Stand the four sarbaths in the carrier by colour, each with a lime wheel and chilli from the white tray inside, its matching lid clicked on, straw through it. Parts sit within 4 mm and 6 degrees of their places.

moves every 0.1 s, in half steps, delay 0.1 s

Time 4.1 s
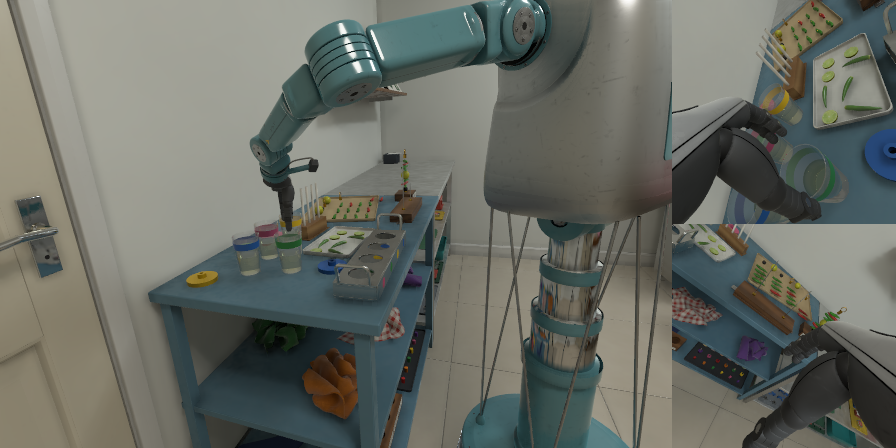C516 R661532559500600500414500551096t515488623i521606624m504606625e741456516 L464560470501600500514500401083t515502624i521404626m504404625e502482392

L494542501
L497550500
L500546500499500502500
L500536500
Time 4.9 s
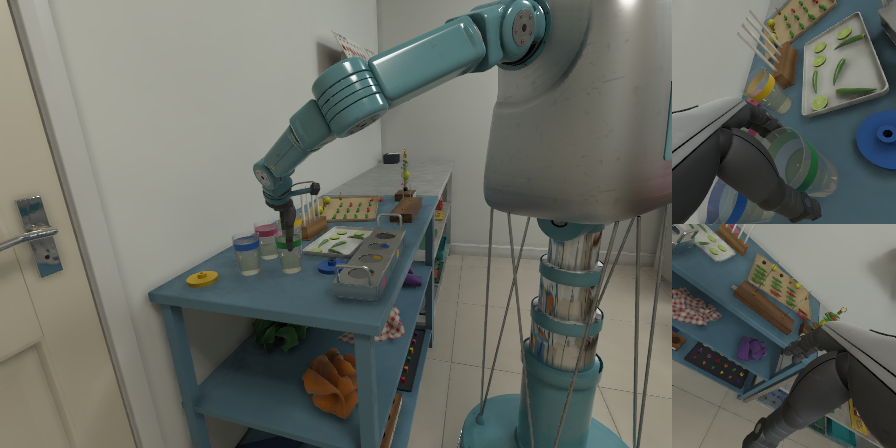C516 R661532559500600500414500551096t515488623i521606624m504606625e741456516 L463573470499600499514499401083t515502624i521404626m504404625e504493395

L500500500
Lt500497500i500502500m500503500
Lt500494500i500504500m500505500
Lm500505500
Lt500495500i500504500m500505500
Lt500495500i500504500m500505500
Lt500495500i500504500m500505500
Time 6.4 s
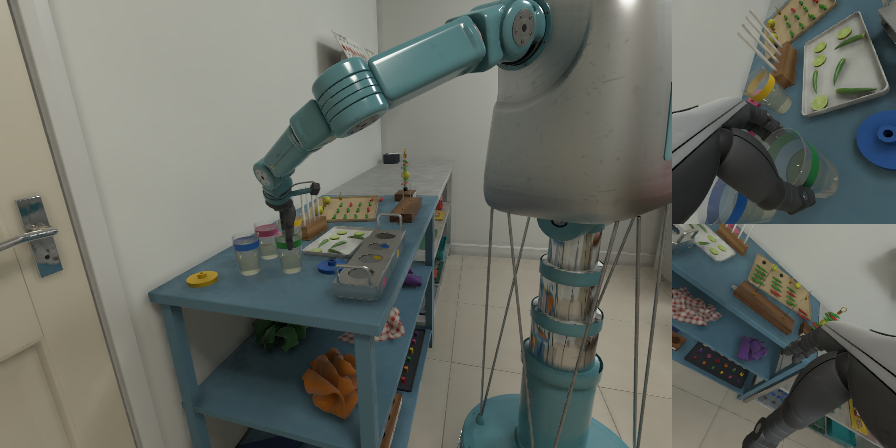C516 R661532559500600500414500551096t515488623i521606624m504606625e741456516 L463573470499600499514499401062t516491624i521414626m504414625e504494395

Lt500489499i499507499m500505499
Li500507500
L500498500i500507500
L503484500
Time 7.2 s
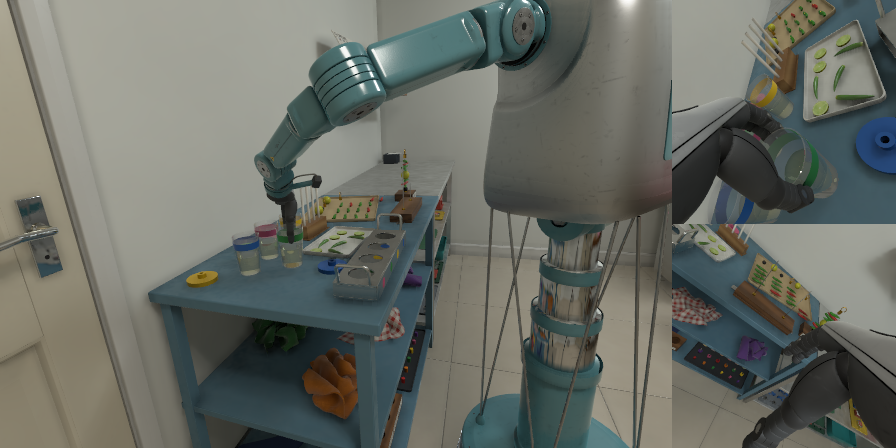C516 R661532559500600500414500551096t515488623i521606624m504606625e741456516 L466567469499600499513499401059t515490624i521415626m504415625e503487393

L591468481500514500500
L599472476500514500500
L600474475500514497500
L600478475500516497500
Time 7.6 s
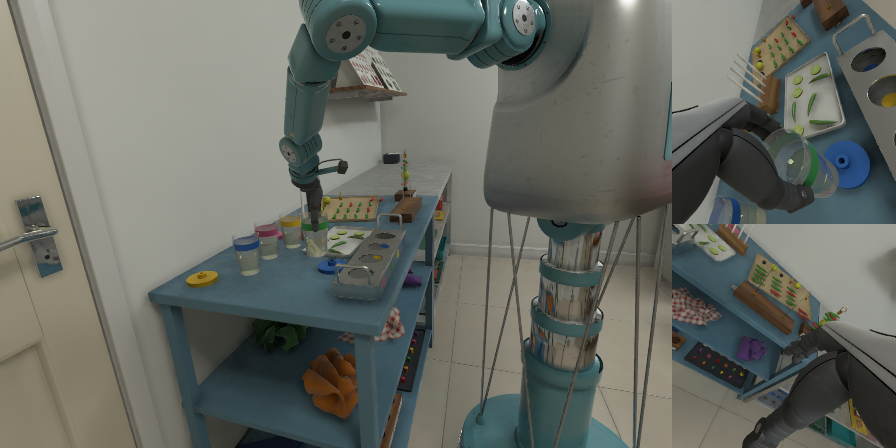C516 R661532559500600500414500551096t515488623i521606624m504606625e741456516 L484560465499600500503500400059t515490624i521415626m504415625e501462393

L599482476501516498500
L593488479501514498500
L580494483498510499500
L561506486498508499500
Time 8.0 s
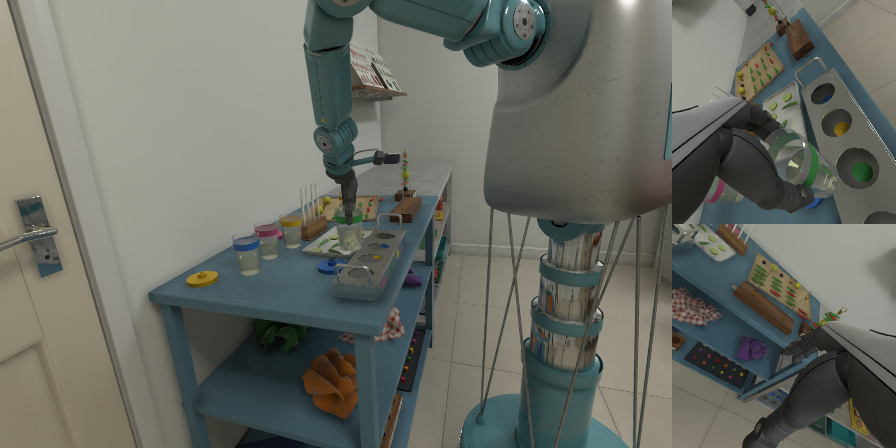C516 R661532559500600500414500551096t515488623i521606624m504606625e741456516 L505556460499600501492501400059t515490624i521415626m504415625e503451393

L542514493
L521510498501504498500
R500500500 L506504499
L500500500t501489500
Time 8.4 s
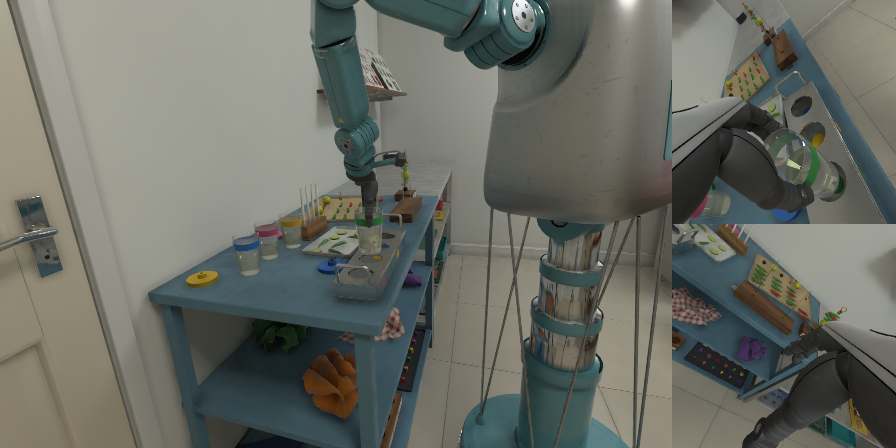C516 R661532559500600500414500551096t515488623i521606624m504606625e741456516 L514558458500600500488500401059t515490624i521415626m504415625e502448398

hold
L500502500
L502520501
L502538501
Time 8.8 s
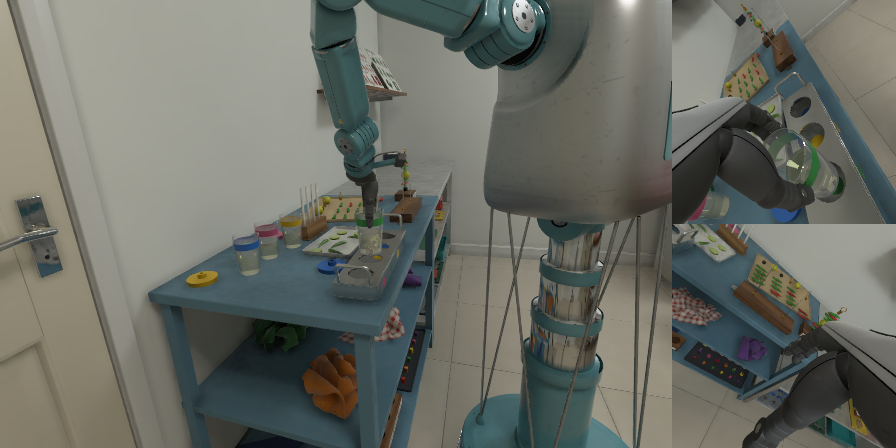C516 R661532559500600500414500551096t515488623i521606624m504606625e741456516 L514558458500600500488500401059t516490625i521415626m504415625e502449397

L499546502
L499544502
L502536501
L502524501
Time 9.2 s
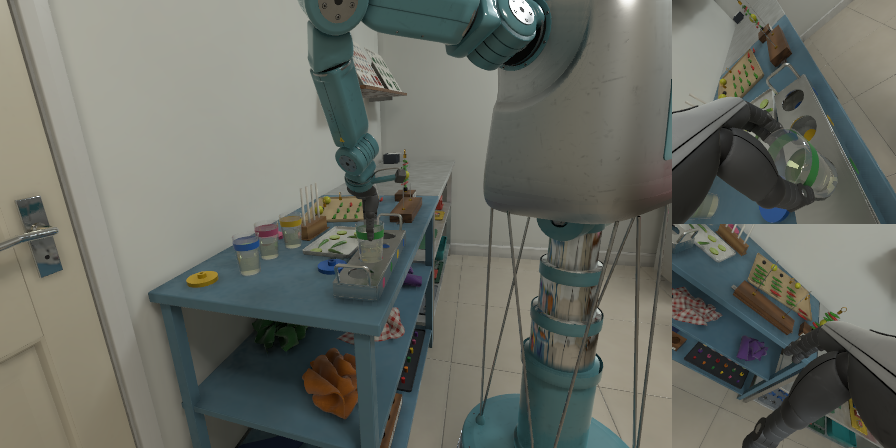C516 R661532559500600500414500551096t515488623i521606624m504606625e741456516 L514567458500600500488500401059t516490625i521415626m504415625e499458399

L500512500
hold
hold
Lt501487499i499508500m500505500
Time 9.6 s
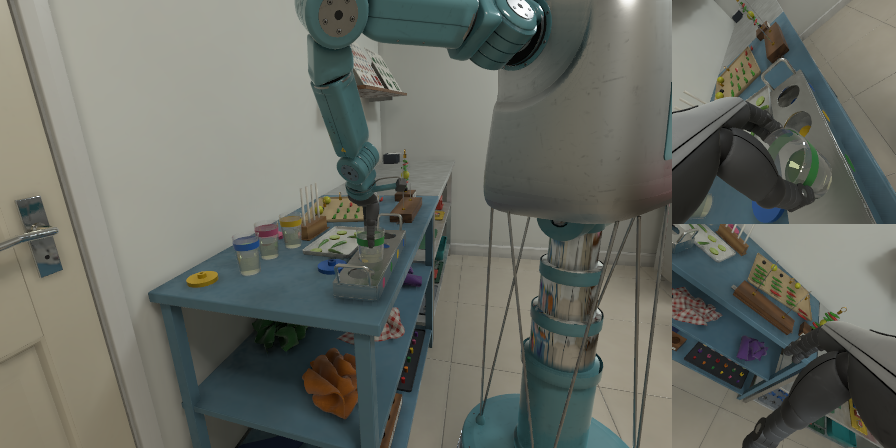C516 R661532559500600500414500551096t515488623i521606624m504606625e741456516 L515571458500600500488500401059t516489625i521415626m504415625e499461399

Le498496506
hold
Lt501494500i500504500m500502500e496494512
Lt500501500i501500500m500500499
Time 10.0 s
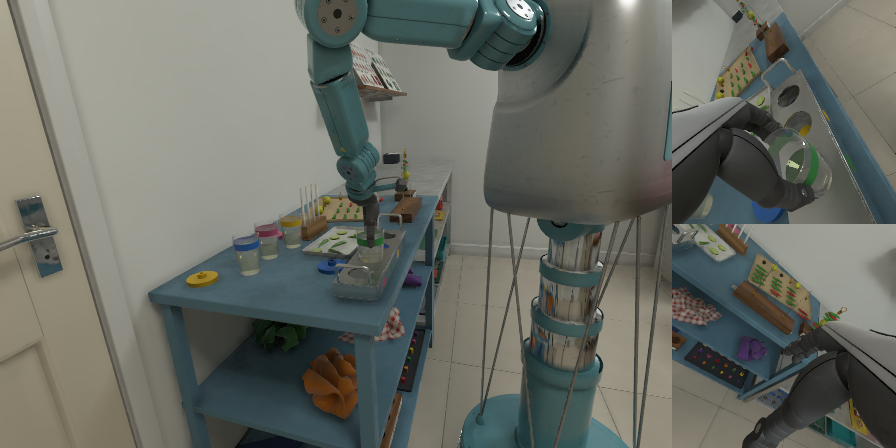C516 R661532559500600500414500551096t515488623i521606624m504606625e741456516 L515571458500600500488500401059t516489625i521415626m504415625e498461400

L500498500i500499500m500499500
Lt500502500i500498500m500498500
L500482500t500502500i500498500m500498500
L500460500t500503500i500497500m500497500
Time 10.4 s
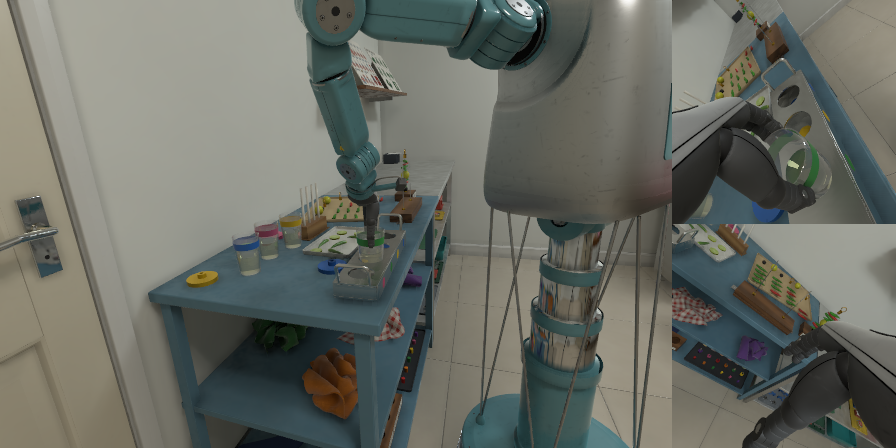C516 R661532559500600500414500551096t515488623i521606624m504606625e741456516 L515570458500600500488500401063t516491625i521413626m504413625e498460401

L481448503500496500500t500510500i500491500m500492500
L454446507500488500500t499512500i500489500m500491500
L426460512500482500500t499509500i500492500m500494500
L406480515500480500500t500503500i500499500
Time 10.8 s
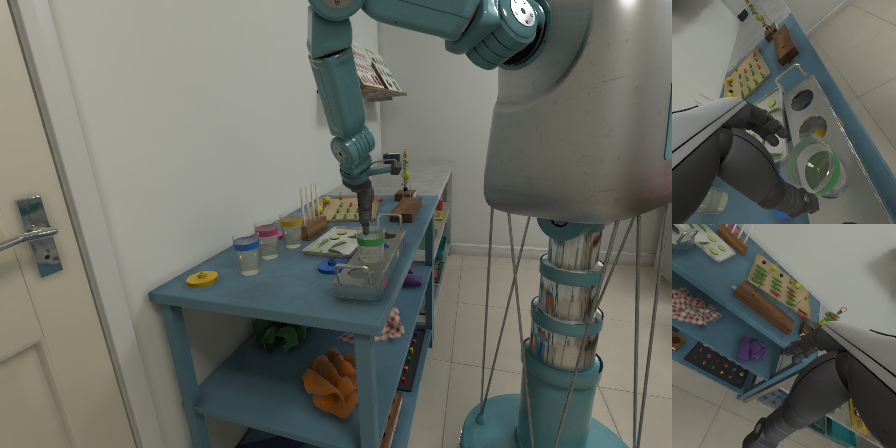C516 R661532559500600500414500551096t515488623i521606624m504606625e741456516 L510561459500600500492500400079t516500625i521405626m504406625e501451399

L398494517500478500500
L395498517500476500500
L394500516499476502500e495536497
L395502517499476502500e492538504
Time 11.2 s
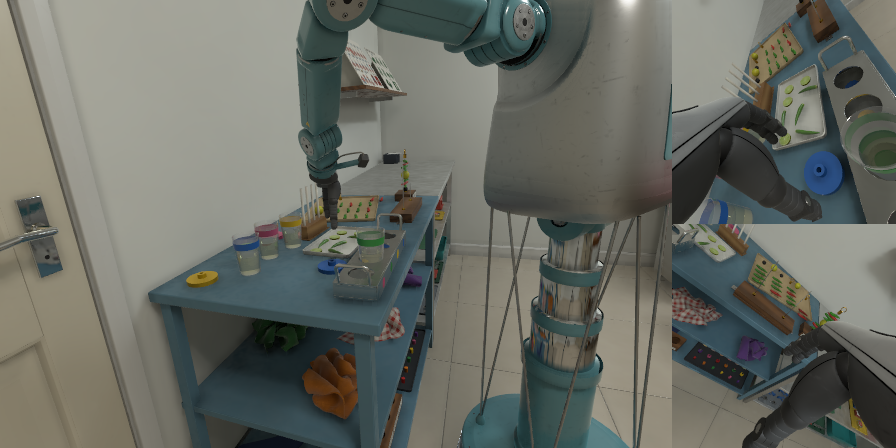C516 R661532559500600500414500551096t515488623i521606624m504606625e741456516 L489558462501600500508500400084t515503625i521404626m504404625e502457391

L397504518500476500500e491552506
L396504520502476501500e500586493
L394504516500474503500e510620490
L392502515500474503500e513628509
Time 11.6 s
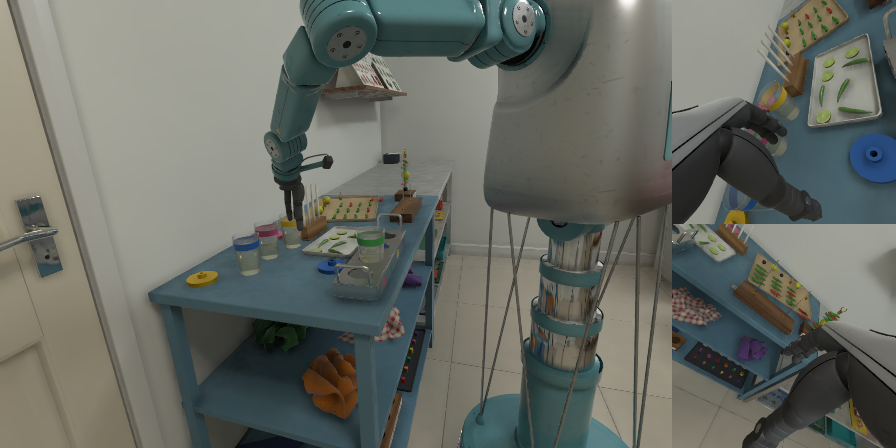C516 R661532559500600500414500551096t515488623i521606624m504606625e741456516 L467559466501600500526500403084t516503625i521404626m504404625e501471391

L394506512499476502500
L400504521500480503500
L416502519499484504500
L436500514499490504500
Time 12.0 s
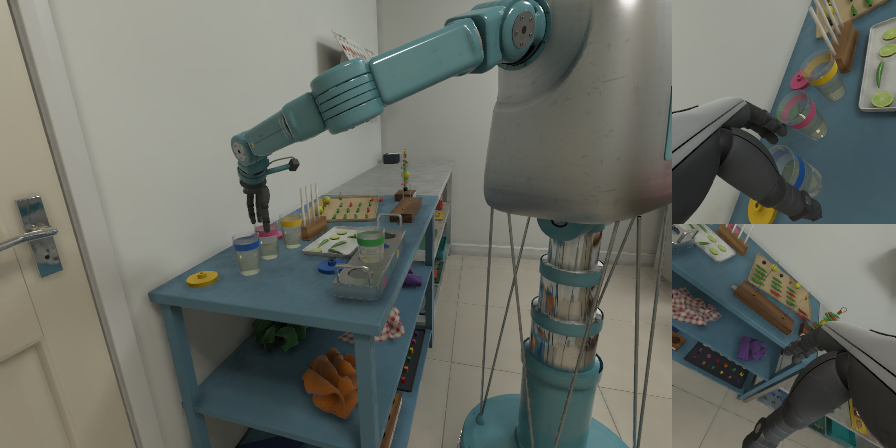C516 R661532559500600500414500551096t515488623i521606624m504606625e741456516 L445560469501600500543500410084t516503625i521404626m504404625e503495399

L462498510500494503500
L485500504
hold
hold
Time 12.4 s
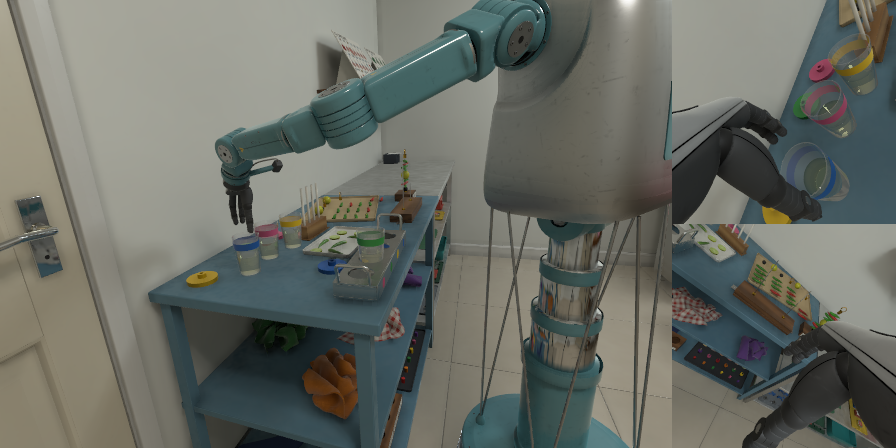C516 R661532559500600500414500551096t515488623i521606624m504606625e741456516 L436560471501600500548500412084t516503625i521404626m504404625e502499408

hold
hold
L499520502
L498540503
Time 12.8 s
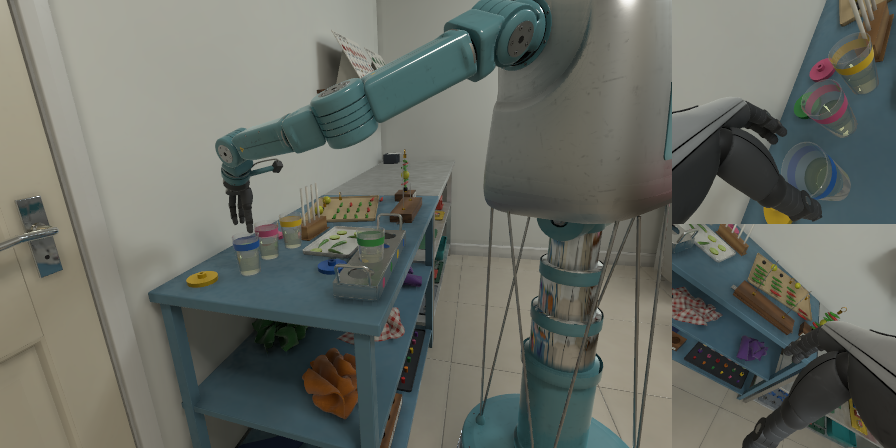C516 R661532559500600500414500551096t515488623i521606624m504606625e741456516 L435560471500600500548500412084t516503625i521404626m504404625e502499408

L498548503500502500500
L499544502
L500534500499500502500
L500524500
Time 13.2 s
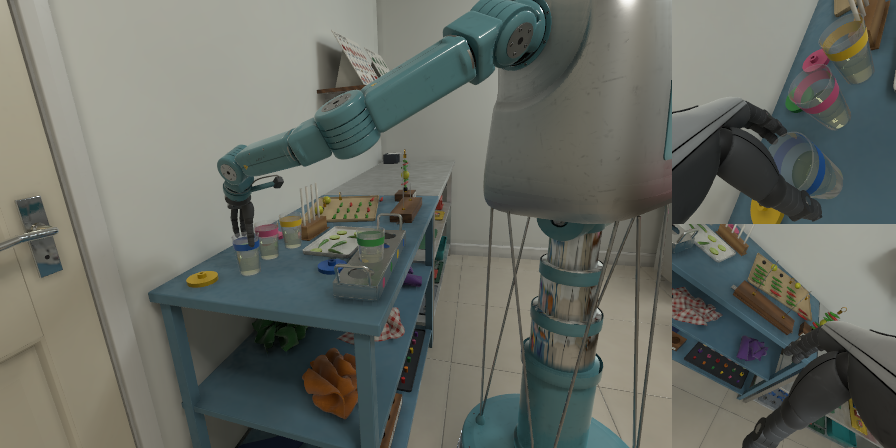C516 R661532559500600500414500551096t515488623i521606624m504606625e741456516 L435570471500600500547500412084t516503625i521404626m504404625e503503413

L500512500
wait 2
Li500501500m500503500
Lt500497500i500503500m500505500
hold
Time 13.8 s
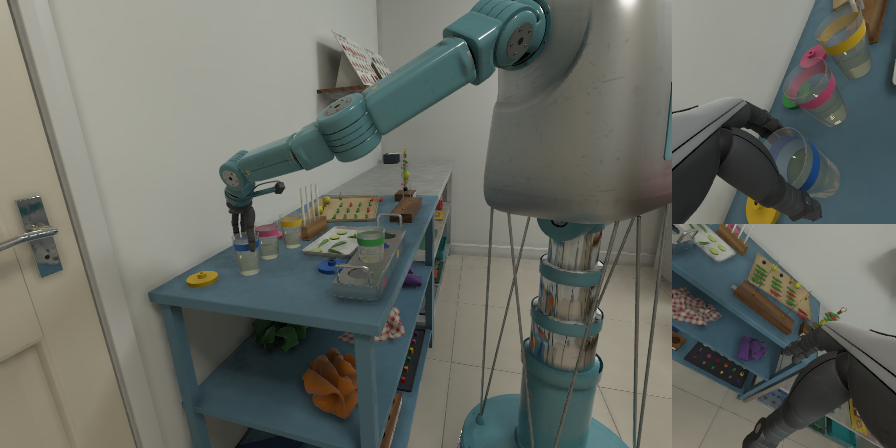C516 R661532559500600500414500551096t515488623i521606624m504606625e741456516 L435572471500600500547500412084t516503625i521404626m504404625e503505414

Li500503500m500505500
Lt499498499i500503499m500505500
Lt499498500m500505500
Lt500497500i500503500m500505500
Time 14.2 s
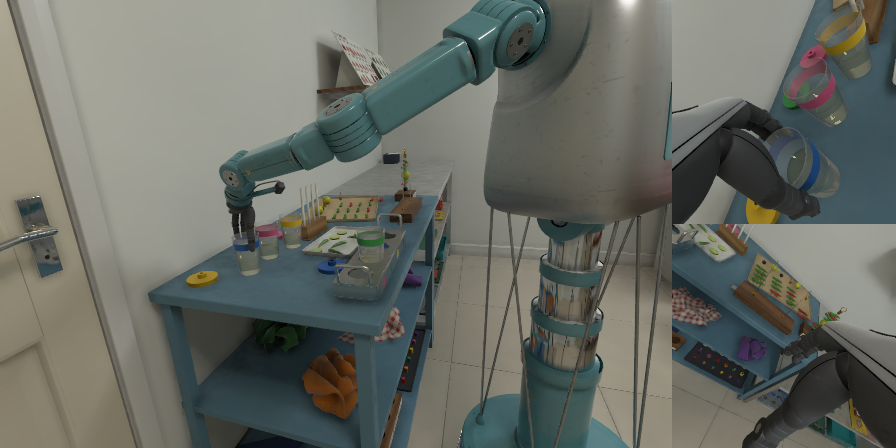C516 R661532559500600500414500551096t515488623i521606624m504606625e741456516 L435572471500600500547500412074t515499625i521409625m504411625e503505414

Lt500496500i500506500m500505500
Lm501500500
Lt500497500i500505500m500499500
Lt500497500i500505500m500498500
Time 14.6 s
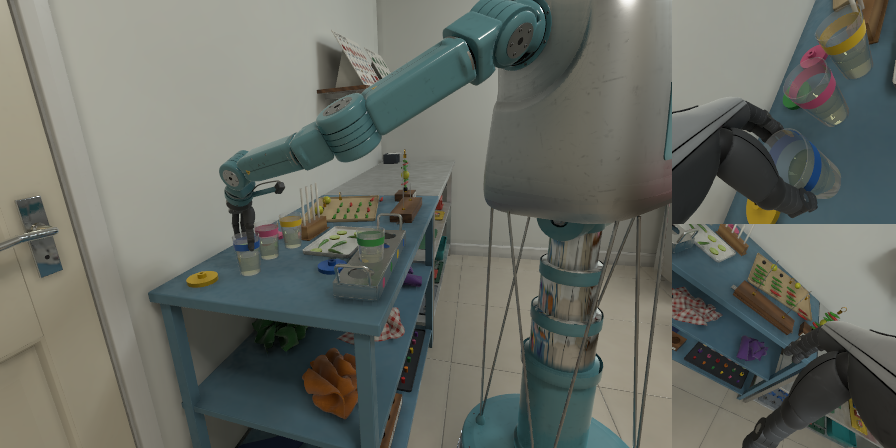C516 R661532559500600500414500551096t515488623i521606624m504606625e741456516 L435572471500600500547500412065t515495625i521415625m504414625e503505414

Lt500496500i500505500
Li500499500
Lt500498500i500501500m500501500
Lt500495500i500505500m500503500
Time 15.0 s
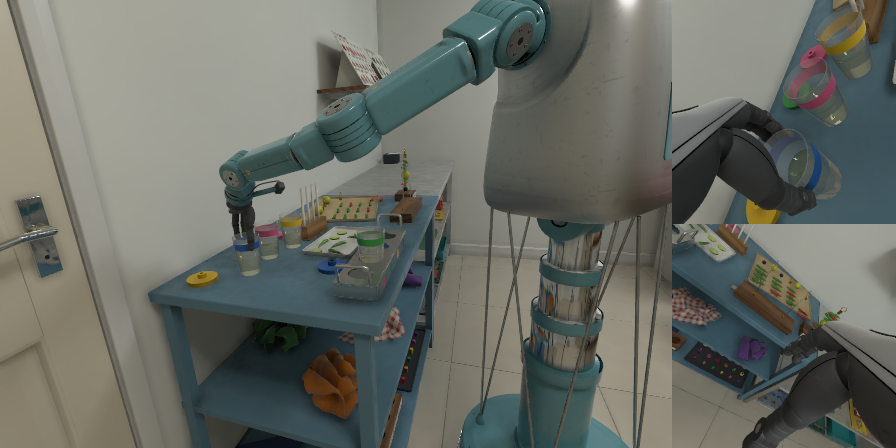C516 R661532559500600500414500551096t515488623i521606624m504606625e741456516 L435572471500600500547500412064t515493625i521415625m504413625e503505414

Lt500491500i500509500m500504500
hold
Lt501490499i499509499m500504499
L500498500t501489499
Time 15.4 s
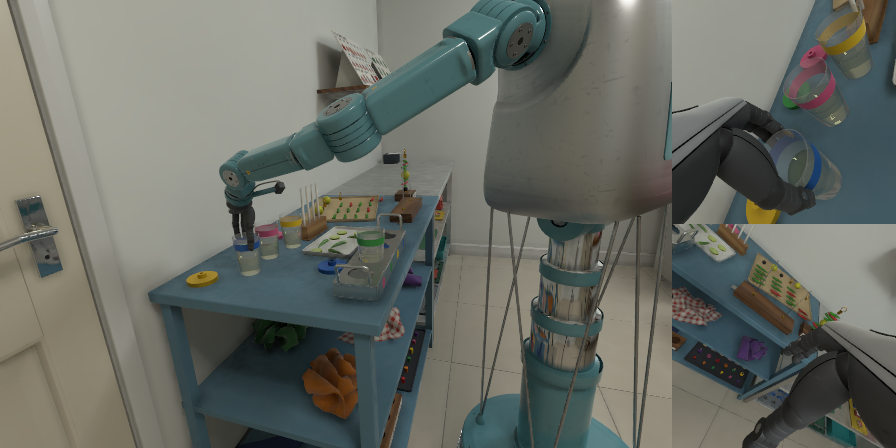C516 R661532559500600500414500551096t515488623i521606624m504606625e741456516 L435572471500600500547500412061t515492625i522417626m504416626e503505414

L500484500
L504466501t501489500
L521454505
L542450513501498498500
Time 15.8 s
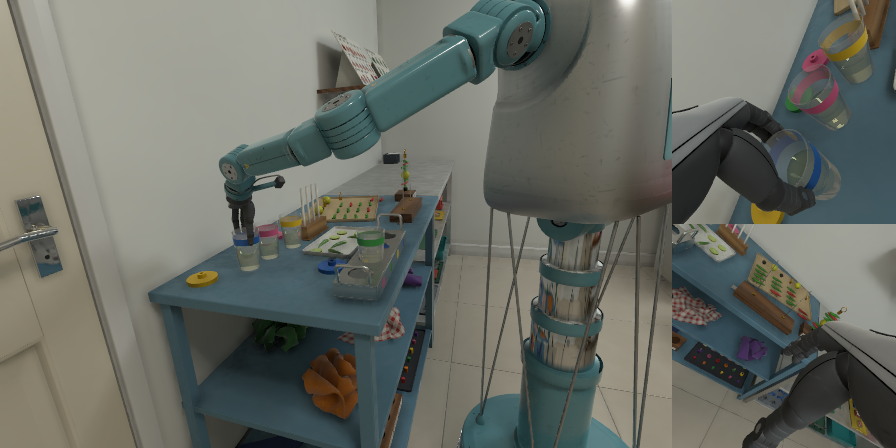C516 R661532559500600500414500551096t515488623i521606624m504606625e741456516 L436568471499600500547500412060t515492624i521418625m504417625e503503412

L567456520
L589464526500498500500
L601476529500498497500
L605482532
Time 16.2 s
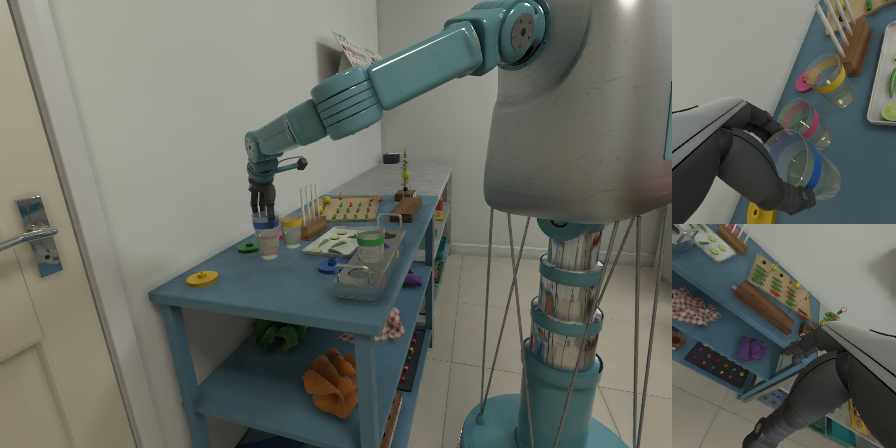C516 R661532559500600500414500551096t515488623i521606624m504606625e741456516 L451559476499600499548500412060t515492624i521418625m504417625e503495399

L605486534501498498500
L605490534501496498500
L605492532
L603492530501496498500e503514502
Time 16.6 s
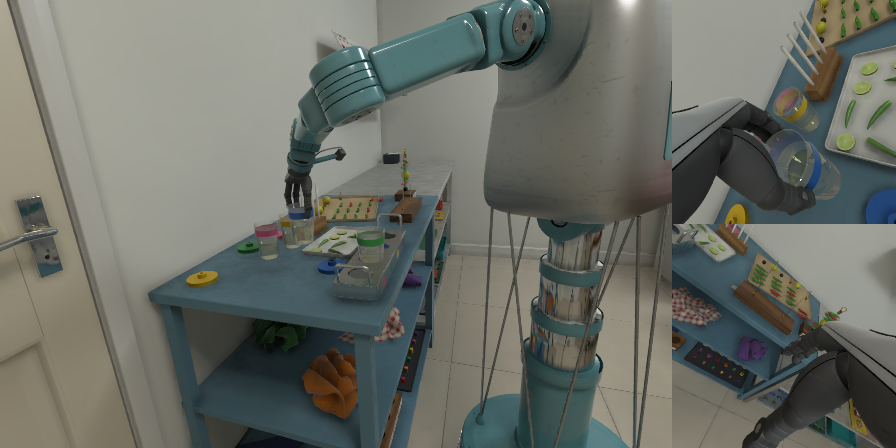C516 R661532559500600500414500551096t515488623i521606624m504606625e741456516 L476557484499600500550500414060t515492624i521418625m504417625e503490394

L603492530
L603492530501498498500
L603492530500498497500
L602492532498496499500
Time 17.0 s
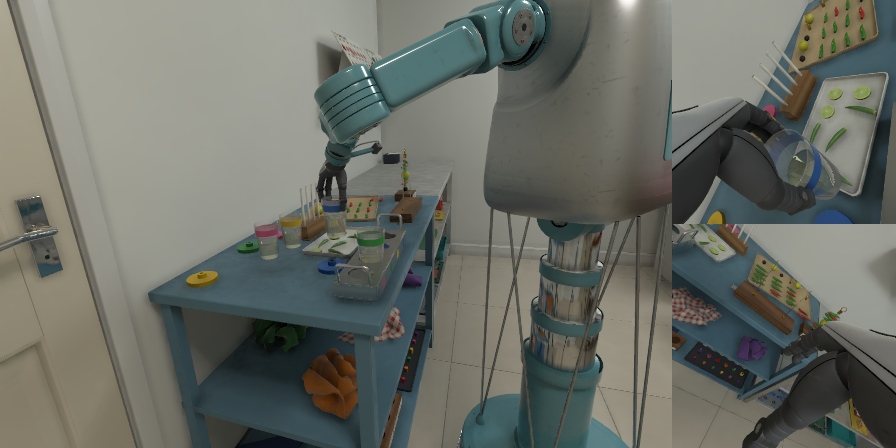C516 R661532559500600500414500551096t515488623i521606624m504606625e741456516 L496555489500600500552500415060t515492624i521418625m504417625e504496395

L602496532
L602498532500498500500
L593502528
L581506524
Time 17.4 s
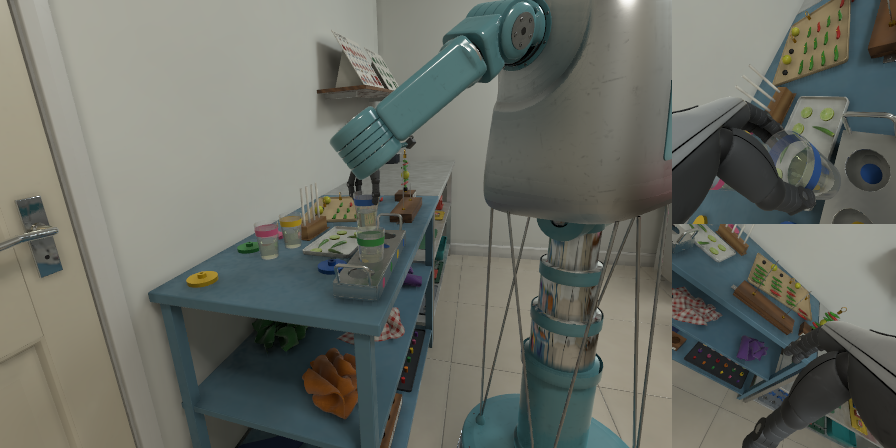C516 R661532559500600500414500551096t515488623i521606624m504606625e741456516 L518554496500600500554500416060t515492624i521418625m504417625e509511404

L559514517
L538518512501500498500
L518512505
L506504502
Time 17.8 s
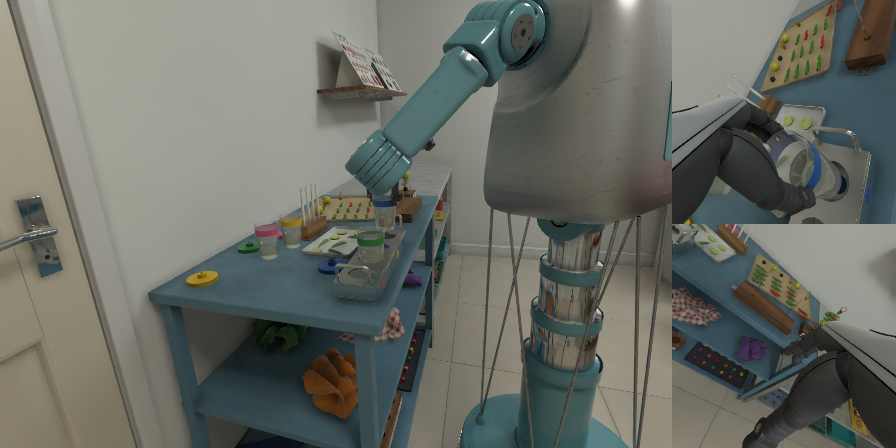C516 R661532559500600500414500551096t515488623i521606624m504606625e741456516 L529557500500600500554500416060t515492624i521418625m504417625e515521411

hold
L500500500
hold
hold
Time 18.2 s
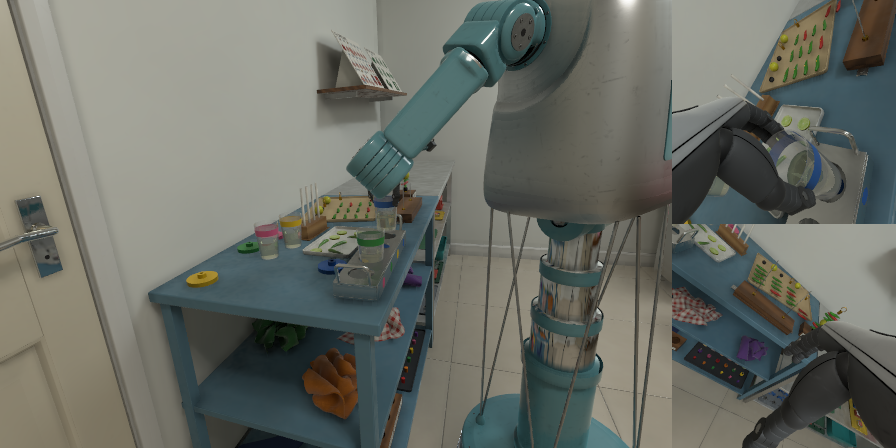C516 R661532559500600500414500551096t515488623i521606624m504606625e741456516 L529558500501600500554500416060t515492624i521418625m504417625e516521411

hold
L496520502
L494540505
L495548504
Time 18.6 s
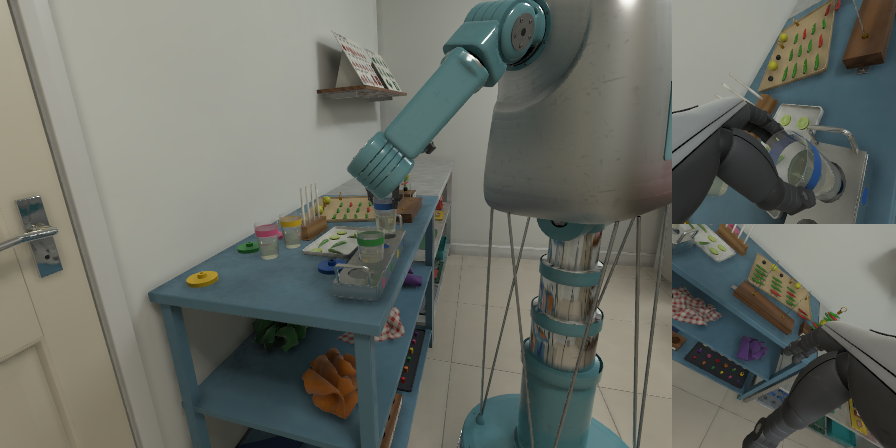C516 R661532559500600500414500551096t515488623i521606624m504606625e741456516 L528562500501600500554500416060t515492624i521418625m504417625e517522411

L499546502
L500538500
L500526500
L500512500
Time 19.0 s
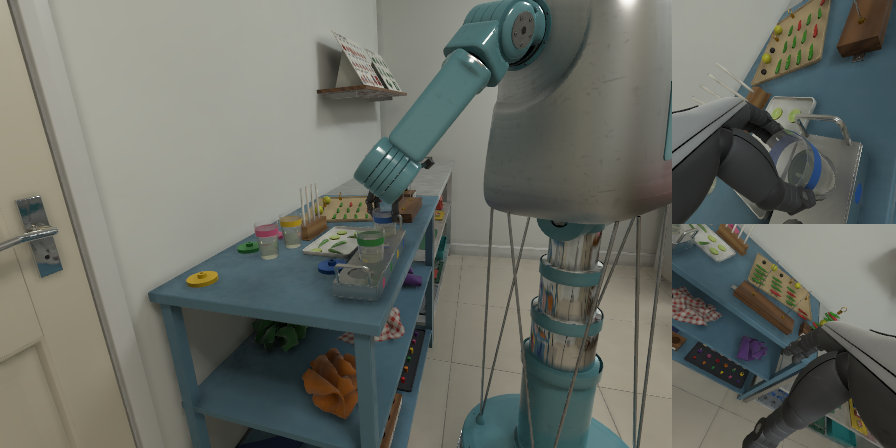C516 R661532559500600500414500551096t515488623i521606624m504606625e741456516 L528570501501600500554500416060t515492624i521418625m504417625e519524410

hold
hold
Lt500495500i500504500m500501500
L500500500t500501500i500501500m500501500
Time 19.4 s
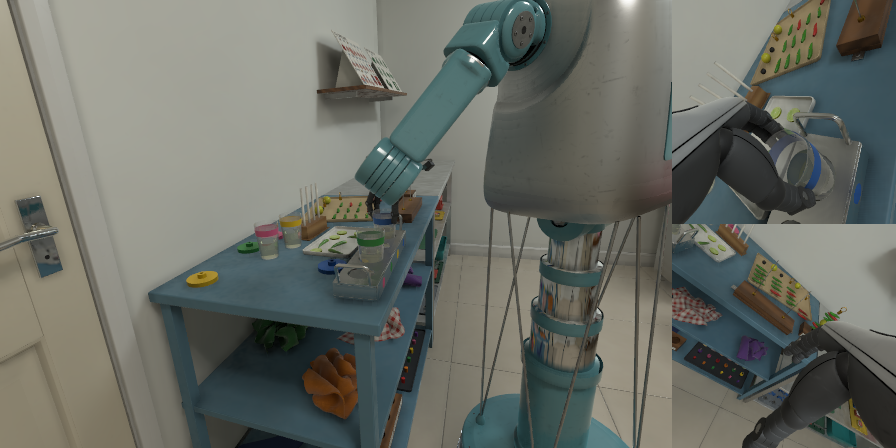C516 R661532559500600500414500551096t515488623i521606624m504606625e741456516 L528570501500600500554500416060t515492624i521418625m504417625e519524409

Li500499500m500499500
L500494500t500502500i500498500m500498500
L500474500t500502500i500498500m500497500e488490506
L494452501t500503500i500497500m500497500e480482508
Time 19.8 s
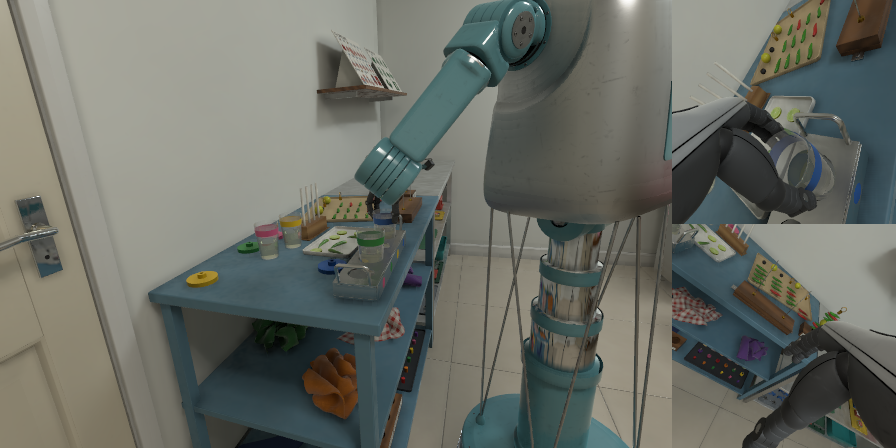C516 R661532559500600500414500551096t515488623i521606624m504606625e741456516 L528568501501600500554500416065t515495624i521415625m504415625e518524410

L468444507500502500500t500508500i500489500m500491500
L438450515500506500500t500511500i500486500m500489501
L412470522499510502500t500507500i500491500m500491500
L400486525500510500500t500501500
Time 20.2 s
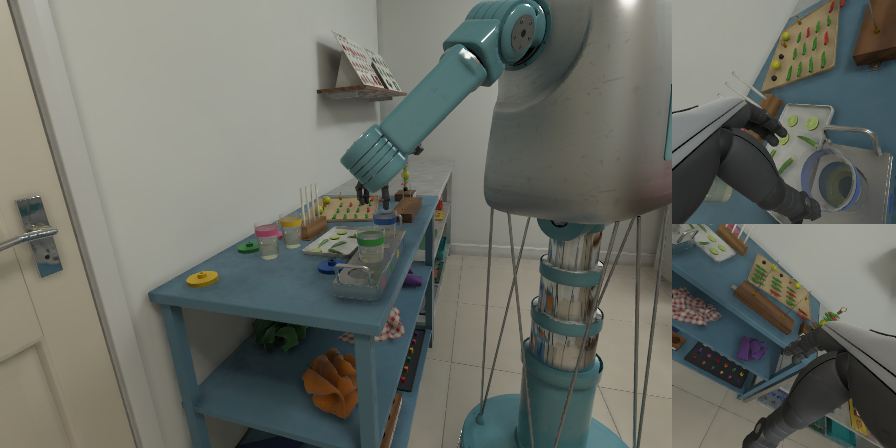C516 R661532559500600500414500551096t515488623i521606624m504606625e741456516 L519559503500600500552500414085t515504625i521403625m504406626e513518411

L395496525500510500500i500501500
L394500523500512500500t500498500i500501500
L392504525502512501500
L394504526502512501500
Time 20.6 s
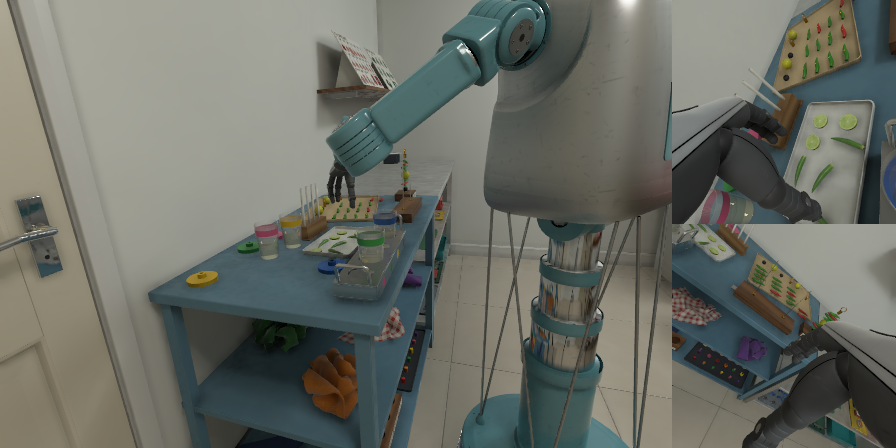C516 R661532559500600500414500551096t515488623i521606624m504606625e741456516 L497558508501600499544499410084t515503625i521404625m504404625e508511413

L394504526502512501500
L394504526500512503500
L396506523499510502500
L402506522499508502500
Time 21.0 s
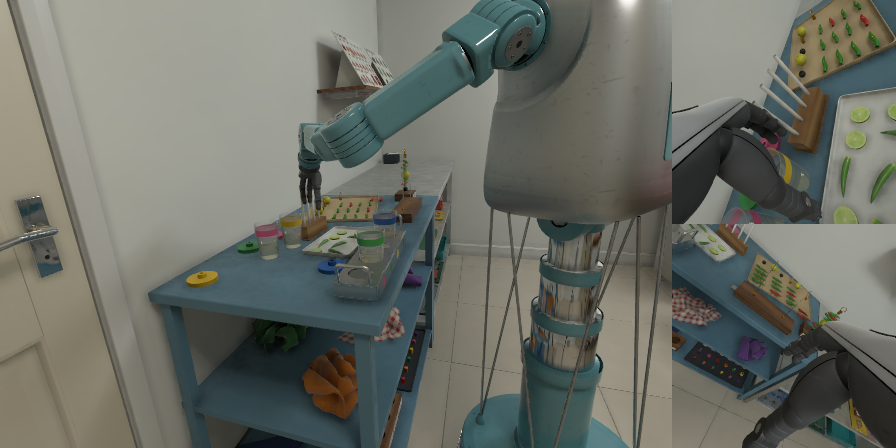C516 R661532559500600500414500551096t515488623i521606624m504606625e741456516 L474559513500600500536499407084t515503625i521404625m504404625e505508421

L421504518500506503500
L443504512500504503500
L469504505
hold
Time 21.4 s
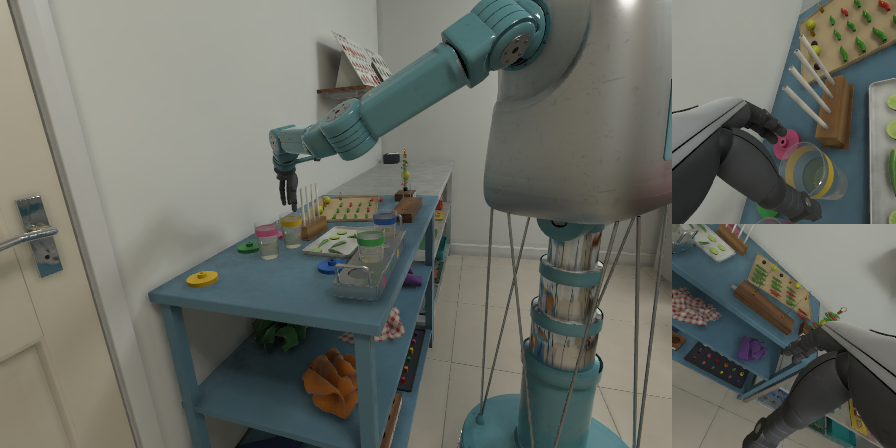C516 R661532559500600500414500551096t515488623i521606624m504606625e741456516 L459560517500600500532499405084t515503625i521404625m504404625e504506434

hold
L501500498500500500500
hold
hold
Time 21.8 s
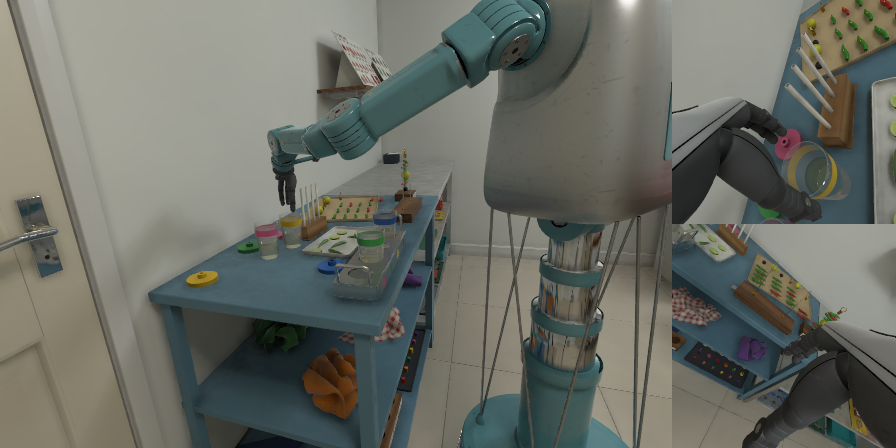C516 R661532559500600500414500551096t515488623i521606624m504606625e741456516 L459560517500600500532500405084t515503625i521404625m504404625e505506435

L500520500500508500500
L499540502500514500500
L500548503500514500500
L500544503502510501500
